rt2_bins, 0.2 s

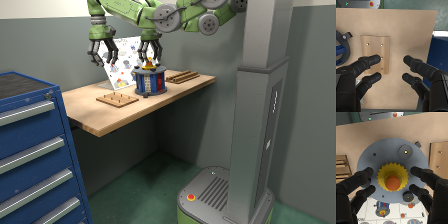R 443 59 980, 0 0 -100, 10 99 0, 64, tips 19 -40 147, 18 40 146, -18 40 147, -18 -40 147. L 441 345 1013, 0 -1 -100, 1 100 -1, 39, tips 18 27 146, 18 -28 146, -18 -28 147, -18 28 147. Base. Camera -370 907 1179, 59 -70 -40, -78 -63 -4

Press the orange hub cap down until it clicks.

0 131 112 152 128 128 128 126 128 128 128 128 128 128 128 128 128 128 128 128 128 128 128 128 128 128 176 128 128 128 128 128 128 128 128 128 128 128 128 128 128 128
